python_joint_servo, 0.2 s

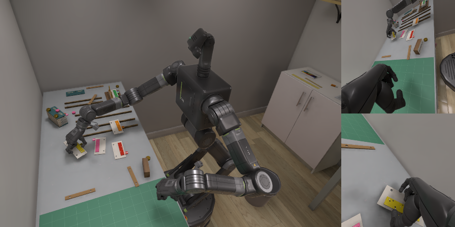R joints 55 15 -42 54 44 -56 -4, 662 -130 858, 3 1 -100, 90 43 3, 33, tips 15 14 113, 16 80 115, 6 45 65, -10 43 57, -22 41 52. L joints -13 59 27 117 88 -82 -35, 330 381 965, -1 0 -100, -64 77 1, 13, tips 17 -27 106, 17 -67 108, 6 -43 74, -10 -40 66, -21 -39 60. Torso joints 336. Base. Camera 576 853 1811, -35 -72 -61, -92 39 6
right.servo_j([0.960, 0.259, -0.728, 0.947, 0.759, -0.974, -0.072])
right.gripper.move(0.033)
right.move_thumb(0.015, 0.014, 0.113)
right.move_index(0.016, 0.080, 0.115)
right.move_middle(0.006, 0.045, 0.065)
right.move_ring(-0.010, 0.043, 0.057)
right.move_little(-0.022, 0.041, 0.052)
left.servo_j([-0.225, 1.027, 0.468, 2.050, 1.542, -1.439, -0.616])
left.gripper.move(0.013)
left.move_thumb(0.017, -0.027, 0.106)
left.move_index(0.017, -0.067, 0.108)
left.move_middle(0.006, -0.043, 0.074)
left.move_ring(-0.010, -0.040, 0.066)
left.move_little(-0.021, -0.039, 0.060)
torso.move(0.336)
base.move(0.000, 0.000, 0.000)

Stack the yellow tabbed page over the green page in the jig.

right.servo_j([0.959, 0.271, -0.733, 0.966, 0.765, -0.981, -0.064])
right.gripper.move(0.018)
right.move_thumb(0.015, 0.016, 0.112)
right.move_index(0.016, 0.077, 0.114)
right.move_little(-0.021, 0.040, 0.053)
left.move_middle(0.006, -0.043, 0.073)
left.move_little(-0.021, -0.039, 0.059)
